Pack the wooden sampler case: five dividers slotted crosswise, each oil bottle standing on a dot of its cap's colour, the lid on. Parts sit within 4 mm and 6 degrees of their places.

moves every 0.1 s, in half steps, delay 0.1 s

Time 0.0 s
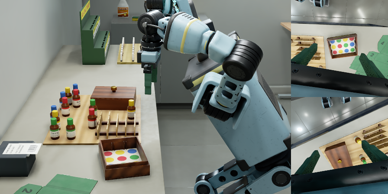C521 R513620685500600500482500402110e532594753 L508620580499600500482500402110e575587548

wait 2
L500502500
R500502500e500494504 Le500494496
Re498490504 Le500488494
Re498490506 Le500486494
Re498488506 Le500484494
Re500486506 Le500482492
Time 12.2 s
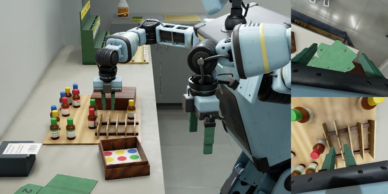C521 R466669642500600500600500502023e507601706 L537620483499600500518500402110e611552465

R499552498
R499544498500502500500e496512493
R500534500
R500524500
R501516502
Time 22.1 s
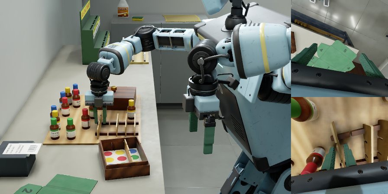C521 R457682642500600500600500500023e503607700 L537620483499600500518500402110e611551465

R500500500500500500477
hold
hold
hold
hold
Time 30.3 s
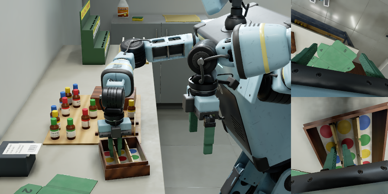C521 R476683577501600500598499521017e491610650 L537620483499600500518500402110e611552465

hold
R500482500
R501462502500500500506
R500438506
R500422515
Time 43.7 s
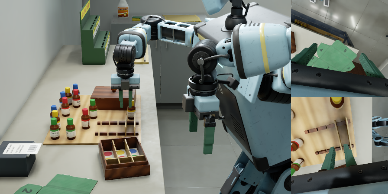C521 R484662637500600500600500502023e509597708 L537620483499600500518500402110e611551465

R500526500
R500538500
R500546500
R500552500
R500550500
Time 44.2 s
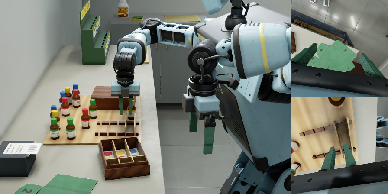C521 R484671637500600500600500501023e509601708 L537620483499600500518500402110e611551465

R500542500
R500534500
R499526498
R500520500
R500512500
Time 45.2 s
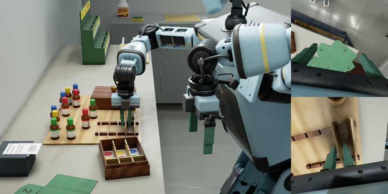C521 R484682637500600500600500501010e508607706 L537620483499600500518500402110e611551465

hold
hold
hold
R500484500e497484499
R500462500e501476502
R500436494500502500500
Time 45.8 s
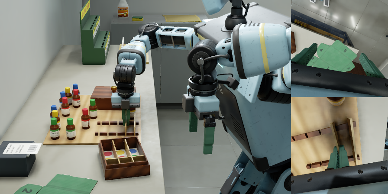C521 R484681636500600500600500501003e508605706 L537620483499600500518500402110e611551465

R500420485500504500500
R501418468502512499500
R501424449502524499500
R501446443500532500500e471472455
R499468444500536500500e471478453
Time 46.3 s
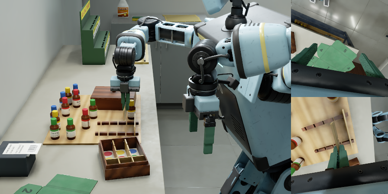C521 R484661630500600501600500491003e505597702 L537620483499600500518500402110e611551465

R500482448500538500500e473488454
R501490449499538498500e478494457
R498492448498538501500e480492456
R500498448498538501500
R500502448500538500500
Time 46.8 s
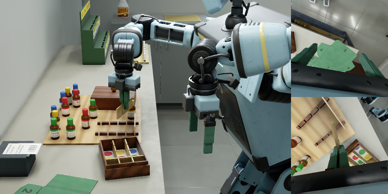C521 R483655615500600501590500457003e498593690 L537619483499600499518500402110e611551465

R498498448500538500500
R500502448498538501500
R500502448498538501500
R500502448500538500500
R500504448500538500500
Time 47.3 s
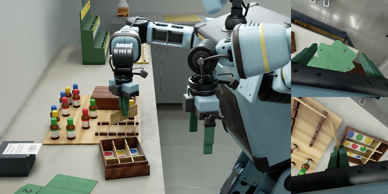C521 R483656600500600500569500427003e493593676 L537620483499600500518500402110e611551465

R501506449500536500500e491496450
R498508448498536501500
R499510444498538501500
R500516439500538500500
R501530435500530500500
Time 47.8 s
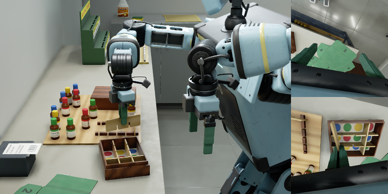C521 R483658586500600500538500408003e490594662 L537620483499600500518500402110e611551465

R499542437500522500500
R500542458500512500500
R499534484
R499520498
R500506500498500501500e501496502
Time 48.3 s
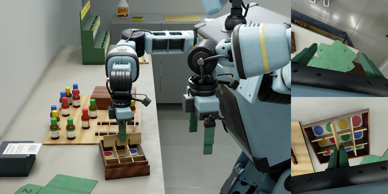C521 R483667573501600501521501402003e490600648 L537620483499600500518500402110e611551465

hold
hold
R500508500
R500516500
R500522500
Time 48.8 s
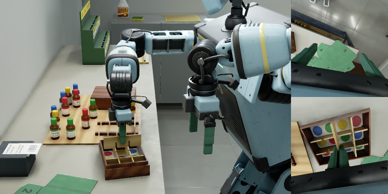C521 R483669573500600500521500402003e490600648 L537620483499600500518500402110e611551465

R500522500
R502522499
R500522500
R503526501
R503534501
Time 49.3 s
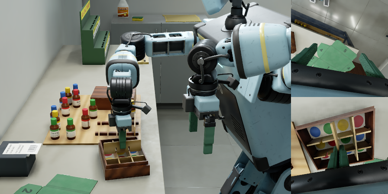C521 R483673573500600500521500402003e490603648 L537620483499600500518500402110e611551465

R501538502
R500538500502500499500
R501538502
R501538502
R500538500
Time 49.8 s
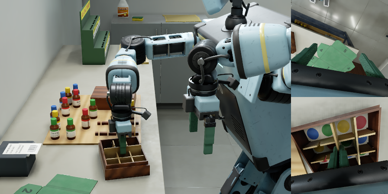C521 R483679573501600500521500402003e491606647 L537620483499600500518500402110e611551465

R500532500
R500524500
hold
R501508502
R501502502
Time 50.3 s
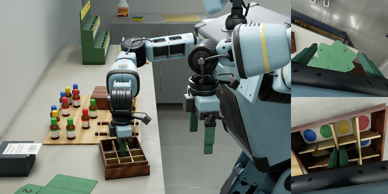C521 R483683573500600500521500402003e491609646 L537620483499600500518500402110e611551465

R501500502e500492500
hold
hold
hold
R500500500500500500514
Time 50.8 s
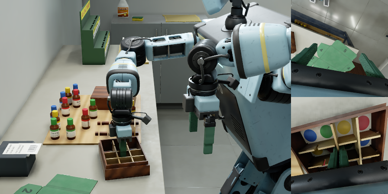C521 R483683573500600500521500402003e491608646 L537620483499600500518500402110e611551465

hold
hold
hold
hold
hold
R500482500
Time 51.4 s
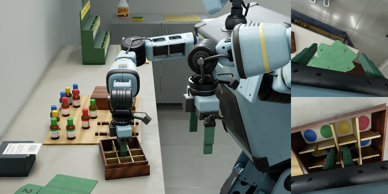C521 R483683573500600500521500402017e491608647 L537620483499600500518500402110e611551465

R501462502500500500506
R500438506
R503422516502498499500
R506422540500490500500
R508440560500478500500e499458565
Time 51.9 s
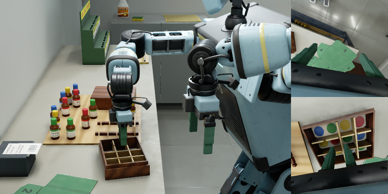C521 R484668575500600500523500403023e490601649 L537620483499600500518500402110e611551465

R510462564500470500500
R509478556501464497500
R507490550501462497500
R504494547500462500500
R505498544500462500500
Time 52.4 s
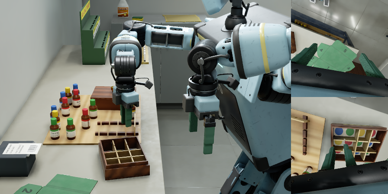C521 R486660591501600500552500414023e491595666 L537620483499600500518500402110e611551465

R506500546500462500500
R506500546500462500500
R506500546502462499500e511494543
R506502546502462499500e513492540
R505502544500462500500
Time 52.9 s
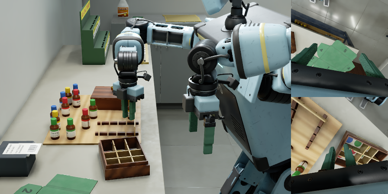C521 R488659604500600500579500439023e494595679 L537620483499600500518500402110e611551465

R505502544500462500500
R508502546500462500500
R506500546500462500500
R506500546502462499500
R507502550502462499500
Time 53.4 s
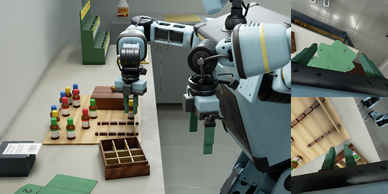C521 R490659617500600500596500472023e498595691 L537620483499600500518500402110e611551465

R507504555500464500500
R508504567500470500500e537498560
R510506572500476500500
R509508556500486500500
R507510536
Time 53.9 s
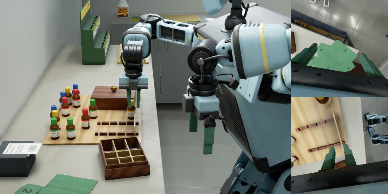C521 R492661634500600500600500500023e508596706 L537620483499600500518500402110e611552465

R501508516
hold
hold
hold
R500512500500498500500
R500526500
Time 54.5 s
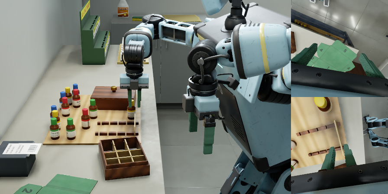C521 R492662637500600500600500501023e511597710 L537620483499600500518500402110e611552465

R502540499
R500548500
R500550500
R500548500
R499542498e496512493
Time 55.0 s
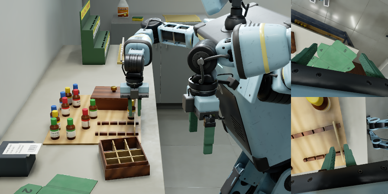C521 R493673637500600500600500502023e510602710 L537620483499600500518500402110e611552465

R500534500
R500526500
R502524499
R500512500
hold
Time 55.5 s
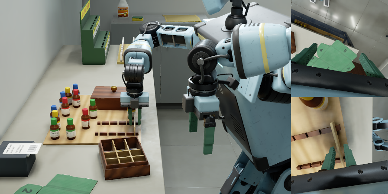C521 R493682637500600500600500502023e509605708 L537620483499600500518500402110e611551465

hold
R500500500500500500477
hold
hold
hold
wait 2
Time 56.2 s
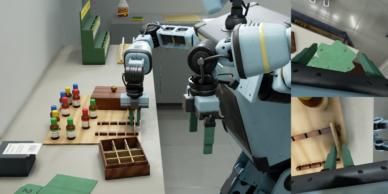C521 R493682637500600500600500502008e509605708 L537620483499600500518500402110e611551465

hold
hold
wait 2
R500482500
R500462500
R499438496
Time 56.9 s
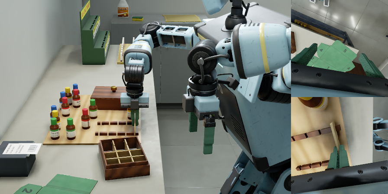C521 R493681637500600500600500502003e509605708 L537620483499600500518500402110e611551465

R498420488500504500500
R495418472500514500500e486460481
R492428461500524500500e476462470
R488448455500532500500e474474462
R491468457499538498500e475484460
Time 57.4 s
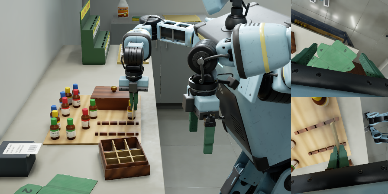C521 R491661631500600500600500491003e507596706 L537620483499600500518500402110e611551465

R491480457500538500500
R491490459500538500500
R491492457500538500500
R490496455500536500500
R490500455500536500500
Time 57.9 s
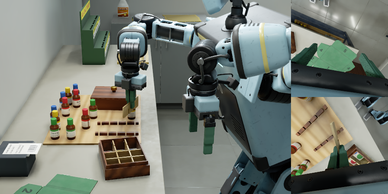C521 R489656619500600501590500457003e500593694 L537620483499600500518500402110e611551465

R490500455498538501500
R491500457498538501500
R491502457500536500500e484492455
R491504457500536500500
R491504457500538500500
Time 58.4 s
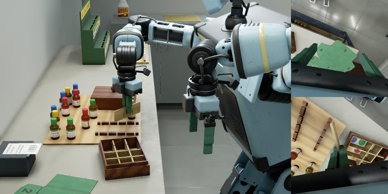C521 R486656607500600500569500428003e495592682 L537620483499600500518500402110e611551465

R491506457498538501500
R490508455498538501500
R490510453500538500500
R488516449500536500500
R488530447500530500500
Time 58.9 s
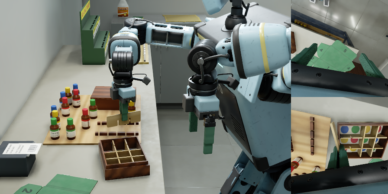C521 R483658595500600500539500408003e492593670 L537620483499600500518500402110e611551465

R490542449500524500500
R493542464498514501500e497518463
R495534485
R499520498
hold
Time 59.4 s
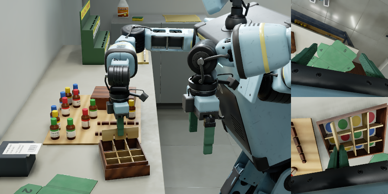C521 R481667584500600500521500402003e490598659 L537620483499600500518500402110e611551465

hold
hold
R497508499
R497516499502500499500
R500522500
R502522499
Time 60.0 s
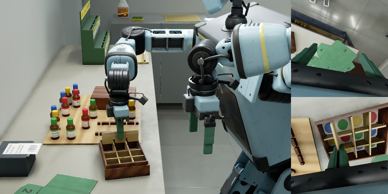C521 R481670584501600500521500402003e490600658 L537620483499600500518500402110e611551465

R500524500
R500522500
R500524500
R500530500
R500530500
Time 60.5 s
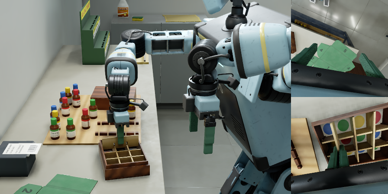C521 R481675584500600501521500402003e490603658 L537620483499600500518500402110e611551465

R500532500
R500532500
R500532500
R500530500
R500526500e499508496
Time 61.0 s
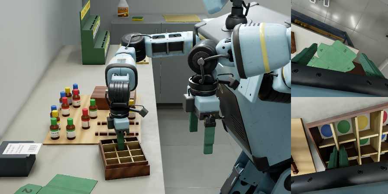C521 R481681584500600500521500402003e490607657 L537620483499600500518500402110e611551465

R500520500
R500514500
R500508500
R500502500
R500500500
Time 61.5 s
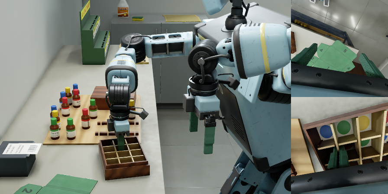C521 R481683584500600500521500402003e490607657 L537620483499600500518500402110e611551465

hold
hold
R500500500500500500514
hold
hold
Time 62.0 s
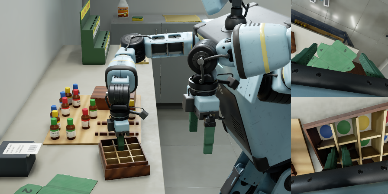C521 R481683584500600501521500402017e490607657 L537620483499600500518500402110e611551465

hold
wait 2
R500484500
R499466503500500500528
R497442505
R493426511
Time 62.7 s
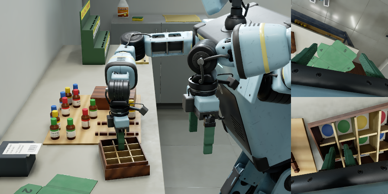C521 R481678584500600500521500402030e490605657 L537620483499600500518500402110e611551465

R479422532e502454533
R465432555e505456551
R451452572e509472562
R444472582e512488565
R441488587e514496565
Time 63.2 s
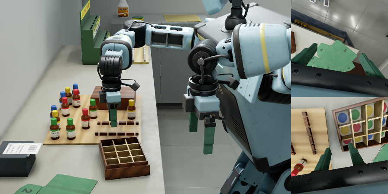C521 R472660597500600500521500402045e491595669 L537620483499600500518500402110e611552465

R440496588e517500560
R440502588e517504553
R439500586e517504547
R441504587e516506543
R441502586e513506536
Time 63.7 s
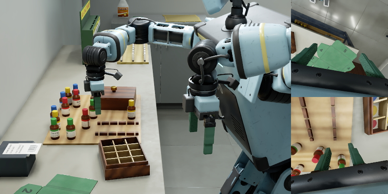C521 R456660622501600500521500402045e496595685 L537620483499600500518500402110e611551465

R447506579501500502500e511506530
R454504567e512504524
R466508546e505504511
R479510527
R492510513
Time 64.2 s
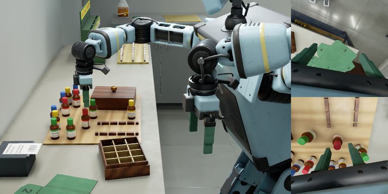C521 R443661639500600500522500402045e499596692 L537620483499600500518500402110e611551465

hold
hold
hold
R499512498
R497524499
R497532499
